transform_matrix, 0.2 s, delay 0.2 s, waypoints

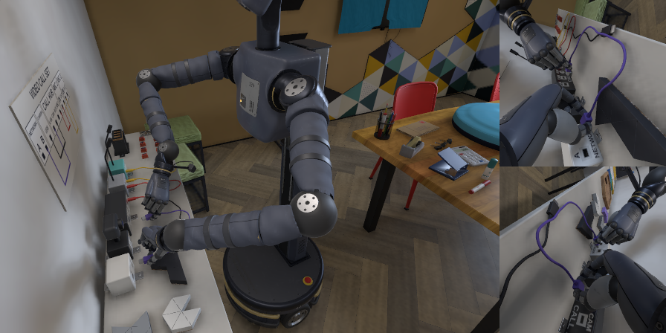R 512 28 46, 58 -6 -82, 11 99 0, 3, tips 15 34 124, 19 60 126, 7 45 63, -10 43 56, -22 42 51. L 550 202 41, 56 -10 -82, 17 99 -1, 4, tips 15 -34 124, 16 -61 126, 7 -45 63, -10 -43 56, -22 -42 51. Base. Camera 523 799 710, -37 -74 -57, -89 46 -2
right matrix: -0.811 0.107 0.575 0.512 0.090 0.994 -0.058 0.028 -0.578 0.005 -0.816 0.046; gripper: 0.003; thumb: 0.015 0.034 0.124; index: 0.019 0.060 0.126; middle: 0.007 0.045 0.063; ring: -0.010 0.043 0.056; little: -0.022 0.042 0.051
left matrix: -0.814 0.165 0.557 0.550 0.132 0.986 -0.099 0.202 -0.565 -0.007 -0.825 0.041; gripper: 0.004; thumb: 0.015 -0.034 0.124; index: 0.016 -0.061 0.126; middle: 0.007 -0.045 0.063; ring: -0.010 -0.043 0.056; little: -0.022 -0.042 0.051
base: 0.000 0.000 0.000

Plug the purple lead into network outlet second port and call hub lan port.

right matrix: -0.813 0.073 0.577 0.541 0.063 0.997 -0.038 0.027 -0.579 0.006 -0.816 0.042; gripper: 0.000; thumb: 0.018 0.043 0.122; index: 0.017 0.050 0.123; ring: -0.010 0.042 0.056; little: -0.021 0.041 0.051
left matrix: -0.814 0.164 0.558 0.559 0.132 0.986 -0.098 0.202 -0.566 -0.006 -0.824 0.042; gripper: 0.000; thumb: 0.016 -0.043 0.121; index: 0.017 -0.052 0.123; ring: -0.011 -0.043 0.056; little: -0.022 -0.042 0.050
base: 0.000 0.000 0.001
